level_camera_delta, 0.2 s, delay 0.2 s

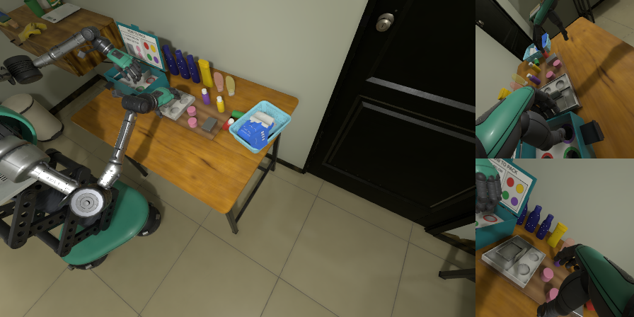R -350 657 669, -5 96 27, 41 -23 88, 85, tips 15 -4 124, 21 97 125, 4 97 125, -12 97 122, -27 94 107. L -552 662 855, 0 100 0, -92 0 39, 28, tips 15 -25 124, 21 -69 126, 4 -69 126, -12 -69 122, -28 -71 109. Base. Camera 1528, -6 86 51, 100 7 0

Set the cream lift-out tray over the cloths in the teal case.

R507507500500511503499t500500500i500500500m500500500r500500500l499503498 L511517483500518500501t500500500i500500500m500500500r500500500l500500500 B500500500
